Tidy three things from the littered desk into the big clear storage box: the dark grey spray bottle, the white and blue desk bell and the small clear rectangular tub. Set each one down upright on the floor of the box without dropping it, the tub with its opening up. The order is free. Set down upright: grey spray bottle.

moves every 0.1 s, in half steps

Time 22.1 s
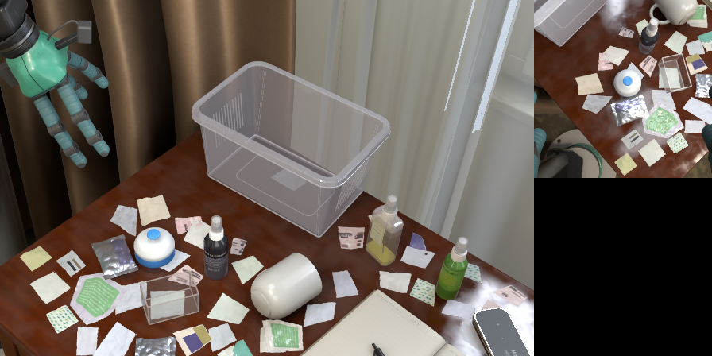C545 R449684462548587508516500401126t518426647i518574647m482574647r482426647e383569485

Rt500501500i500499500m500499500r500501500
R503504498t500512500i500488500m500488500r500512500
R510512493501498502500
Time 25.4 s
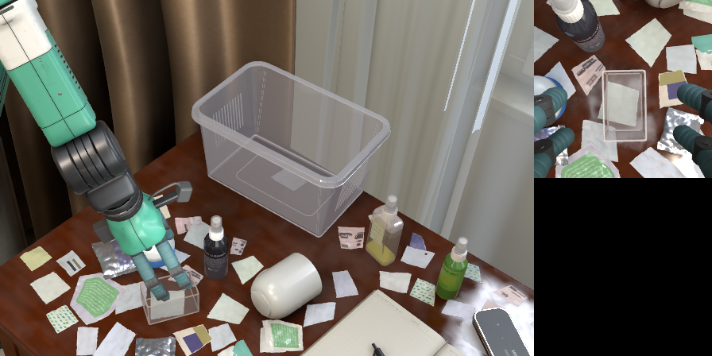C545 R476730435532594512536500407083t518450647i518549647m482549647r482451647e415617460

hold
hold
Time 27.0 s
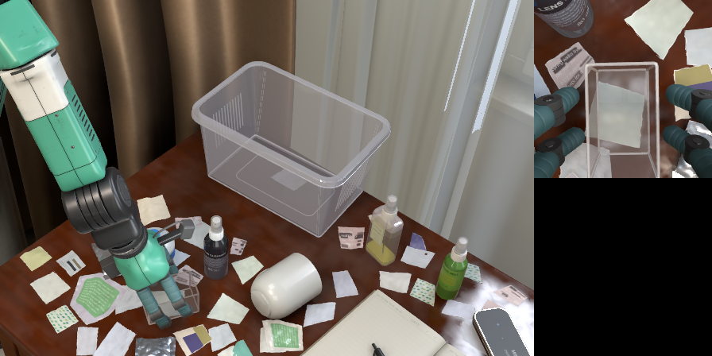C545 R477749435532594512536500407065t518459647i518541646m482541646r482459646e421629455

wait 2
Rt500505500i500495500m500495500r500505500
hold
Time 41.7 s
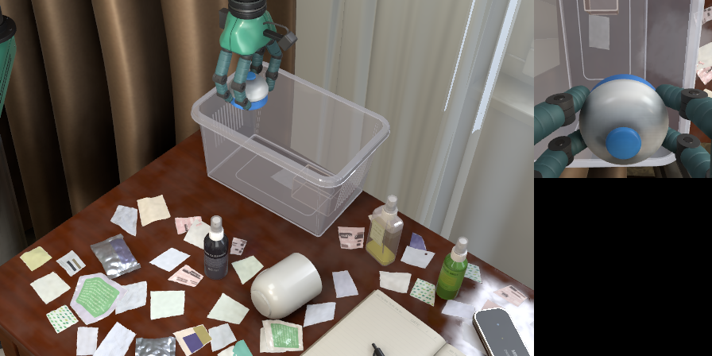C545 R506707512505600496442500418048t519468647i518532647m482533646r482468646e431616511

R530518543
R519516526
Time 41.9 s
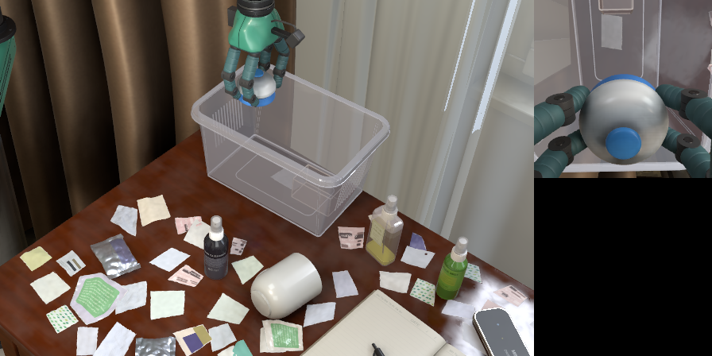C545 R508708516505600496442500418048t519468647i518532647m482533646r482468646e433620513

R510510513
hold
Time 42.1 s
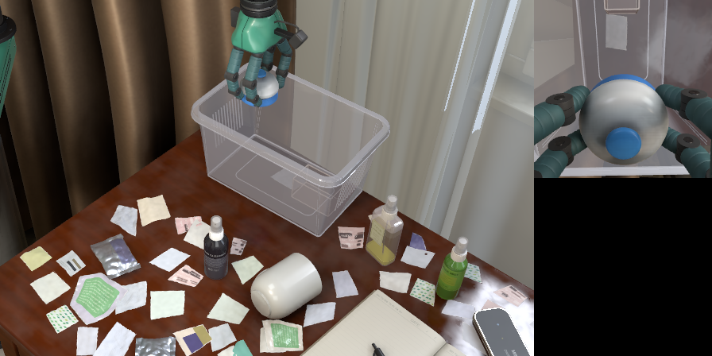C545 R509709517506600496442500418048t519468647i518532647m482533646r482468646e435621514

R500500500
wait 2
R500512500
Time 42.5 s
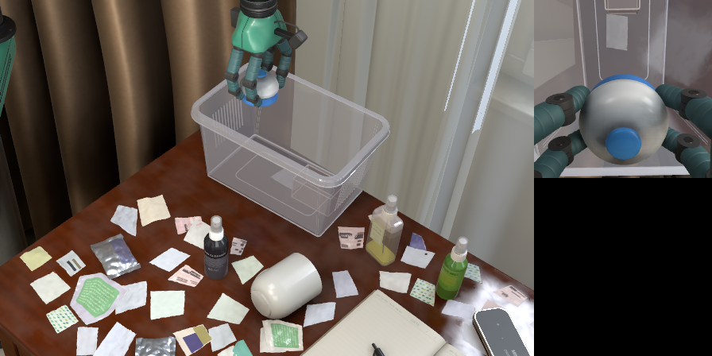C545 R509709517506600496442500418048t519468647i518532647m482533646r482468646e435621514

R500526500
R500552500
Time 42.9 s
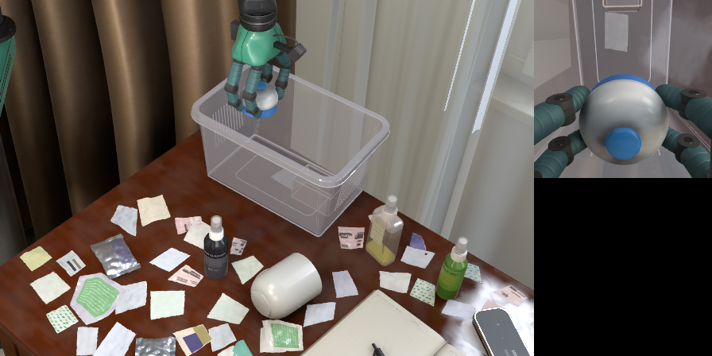C545 R509717517506600496442500418048t519468647i518532647m482533646r482468646e437625514

R502606499
R501608502
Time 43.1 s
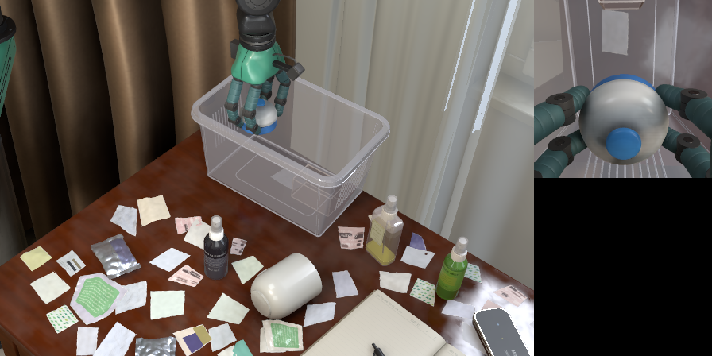C545 R510727517506600496442500418048t519468647i518532647m482533646r482468646e439629514

R501598502
R500586500
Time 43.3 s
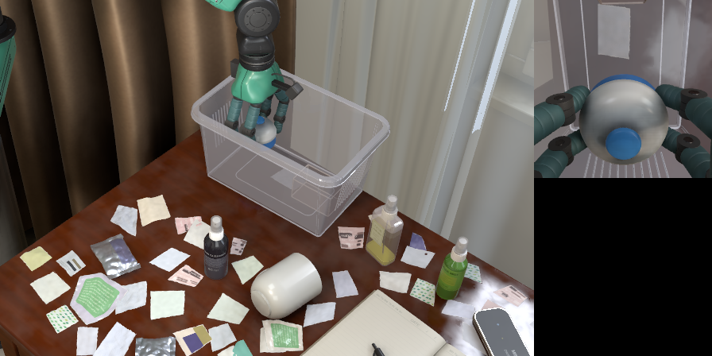C545 R510737517506600496442500418048t519468647i518532647m482533646r482468646e442634515

R502574499499500498500
R500560500
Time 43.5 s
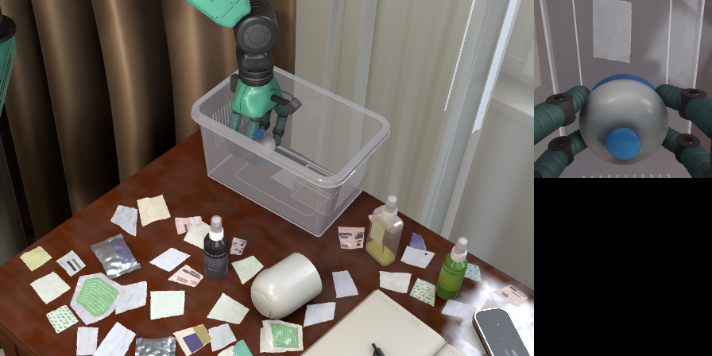C545 R510745517506600496442500418048t519468647i518532647m482533646r482468646e444639515

R500548500
R500532500
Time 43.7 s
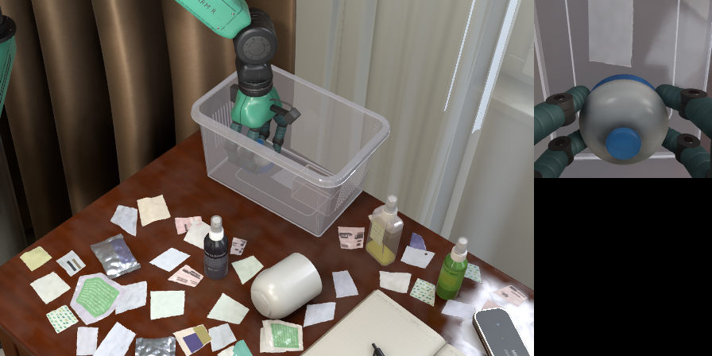C545 R510750517507600495442500418048t519468647i518532647m482533646r482468646e445642515

R500520500
R500510500
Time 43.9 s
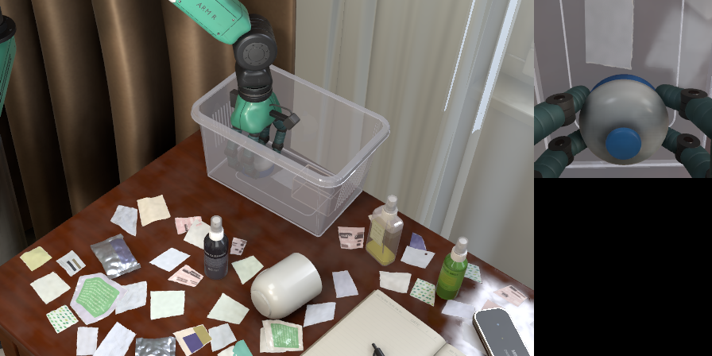C545 R510752517507600495442500418048t519468647i518532647m482533646r482468646e446643515

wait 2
Rt500505499i500493499m500493499r500507499
R500502500t500499500i500500501m500500501r500500501
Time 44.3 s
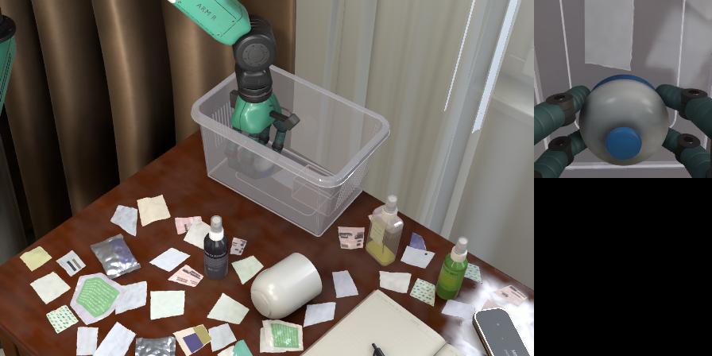C545 R510752517507600496442500418049t519468647i518533647m482533646r482468646e446643515

Rt500498500i500502500m500502500r500498500
R500498500t500496500i500504500m500504500r500496500
R500488500t500490500i500510499m500510500r500490500
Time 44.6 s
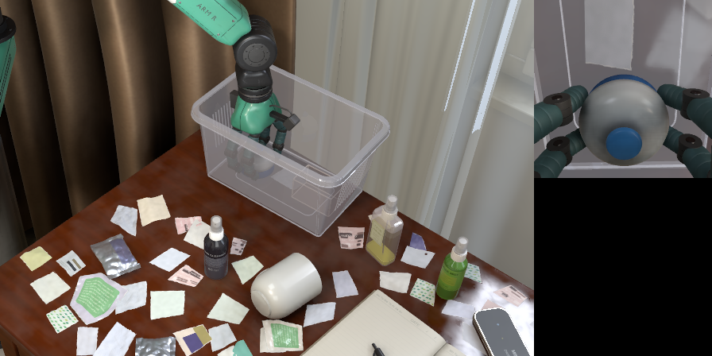C545 R510752517507600495442500418053t519466647i518535647m482535647r482466646e446643515

R500472500t499488500i500511500m500512500r500487500
R500444500t499492500m500507500r500491500
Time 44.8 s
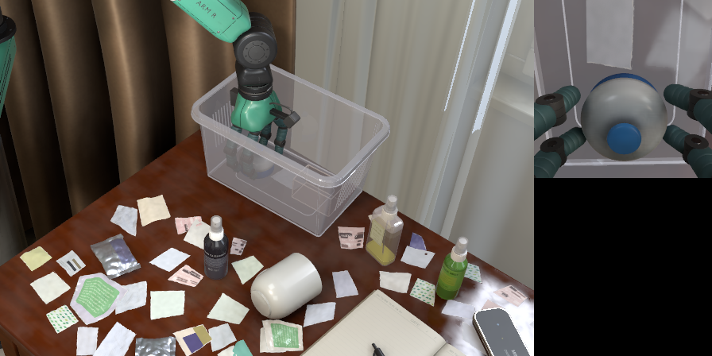C545 R510750517507600495442500418067t519458647i518541647m482542647r482459647e445642515

R500416500i500504500r500496500
R500390500
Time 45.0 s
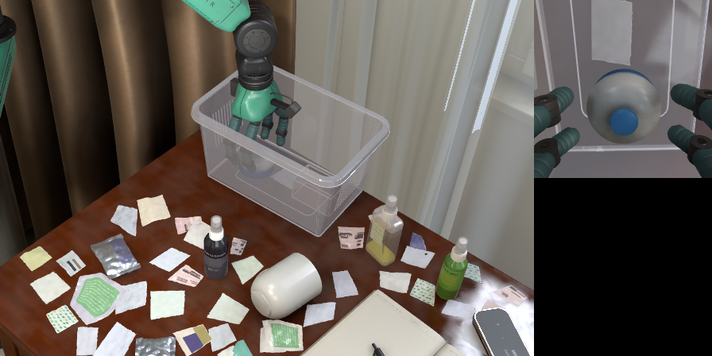C545 R510743517507600495442500418074t518455647i518545647m482545647r482455647e443637515

R498378497
R496374488499502498500
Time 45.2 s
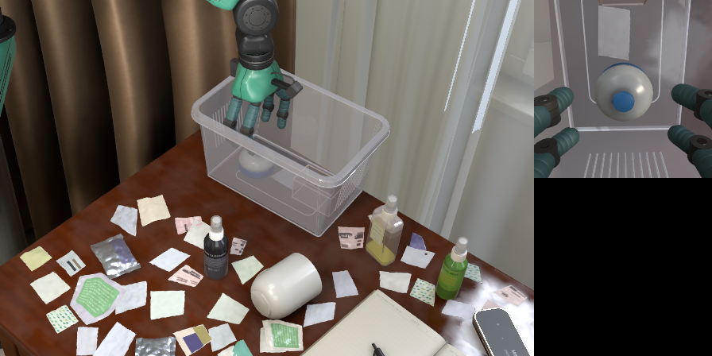C545 R510732517507600495442500418074t518455647i518545647m482545647r482455647e440631515

R492376473496502495500
R485394446495500494500
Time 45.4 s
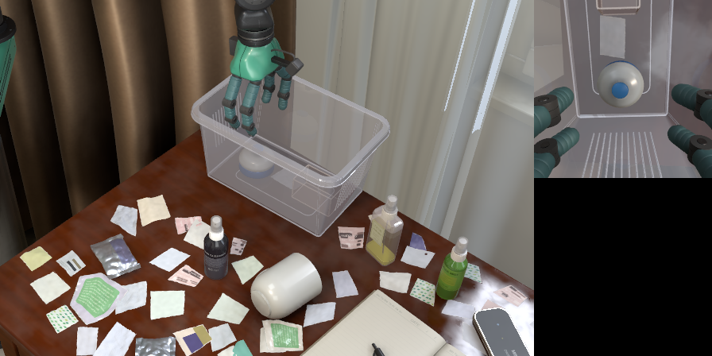C545 R509720515509599494442501419074t518455647i518545647m482545647r482455647e436624514

R480410420494500492500
R474436399493500490500
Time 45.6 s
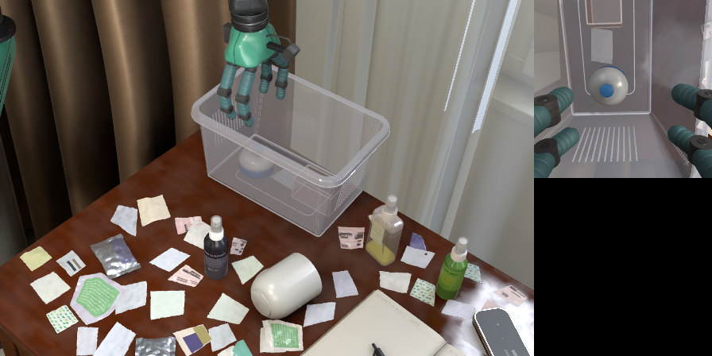C545 R508710508511599493442501419074t518455647i518545647m482545647r482455647e432617510

R470454387493502490500
R467474380490502490500
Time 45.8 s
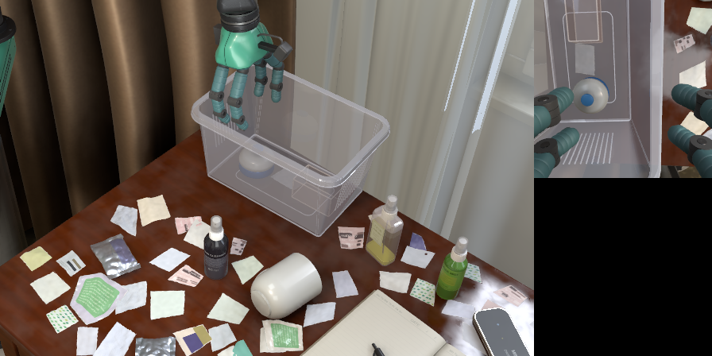C545 R505706498515598490442501419074t518455647i518545647m482545647r482455647e427612506

R468488377492502489500
R468504377492500489500
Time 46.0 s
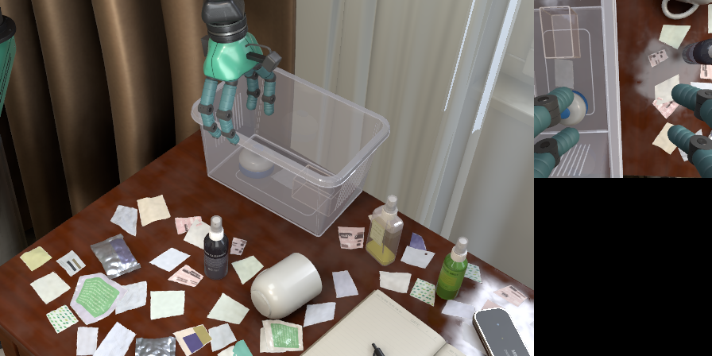C545 R502704486518598487441500419074t518455647i518545647m482545647r482455647e424608501

R469514378493500490500
R470526383491500492500
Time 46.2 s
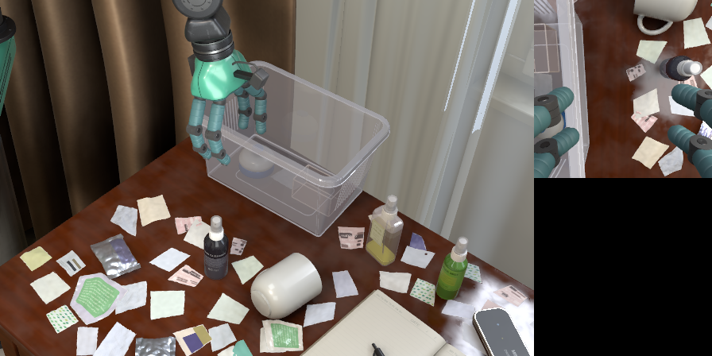C545 R499705474521597485441501419074t518455647i518545647m482545647r482455647e421606496

R471534392492502493500
R477540412495502494500
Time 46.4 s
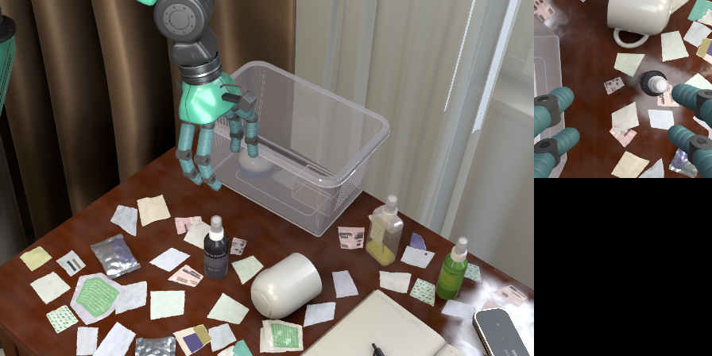C545 R496708464524596483441500419074t518455647i518545647m482545647r482455647e420606491

R482542433496500495500
R490538460498500497500
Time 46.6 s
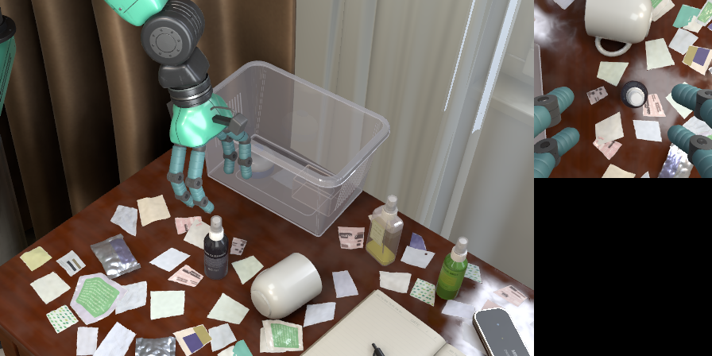C545 R494712457525595482441501420074t518455647i518545647m482545647r482455647e420608487

R493530480
R498516494
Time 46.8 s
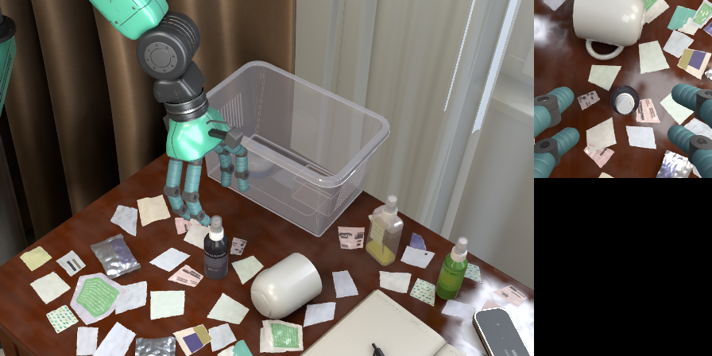C545 R493715454526595481441500420074t518455647i518545647m482545647r482455647e421609485

hold
hold
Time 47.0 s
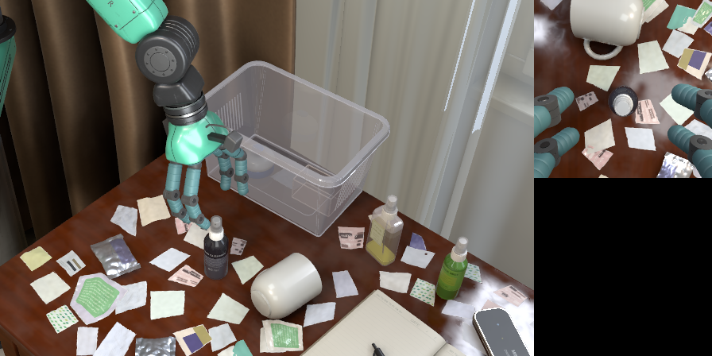C545 R493716454526595481440500420074t518455647i518545647m482545647r482455647e421609485

hold
R500512500t500506500i500494500m500494500r500506500
R502528499t500512500i500488500m500488500r500512500
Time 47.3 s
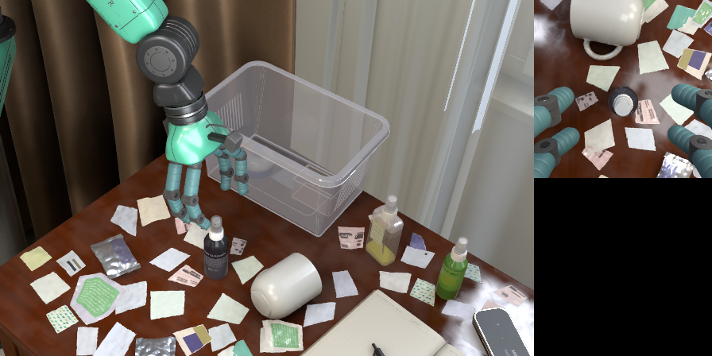C545 R493716454526595481440500420072t518456647i518544647m482544647r482456647e421609485

R502554499t500512500i500488500m500488500r500512500
R503570498499500498500t500501500i500498500m500498500r500502500
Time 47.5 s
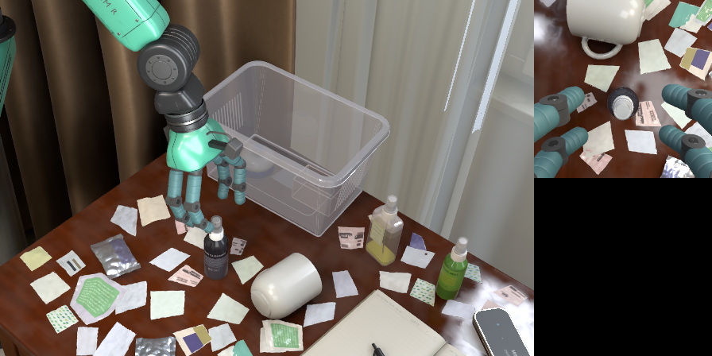C545 R494720454526595481440500420055t518465647i518536647m482535647r482464647e423612484

R500582500t500505499i500492499m500492499r500508499
R500580500t500502499i500497499m500497499r500502499
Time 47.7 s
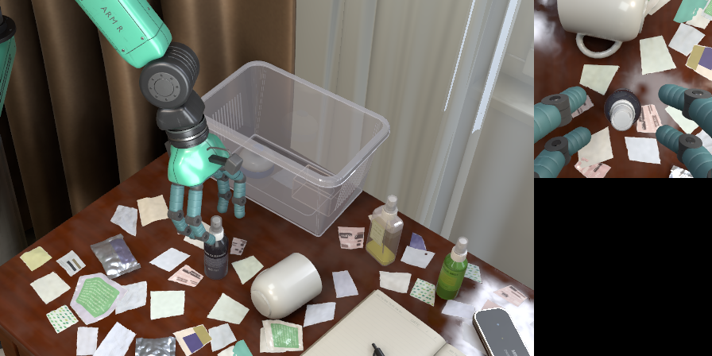C545 R494728454526595481441500420053t518465647i518535647m482534647r482466647e426616483

R501568502t500507499i500492499m500492499r500508499
R500554500t500500501i500500501m500500501r500500501
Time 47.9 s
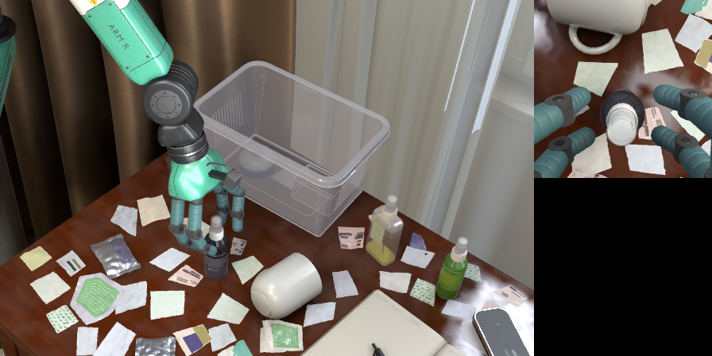C545 R494735454526595481440500420046t518469646i518531646m482530646r482469646e429620482

R500538500t500503500i500495500m500495500r500505500
R500526500t500499500i500501500m500502500r500499500
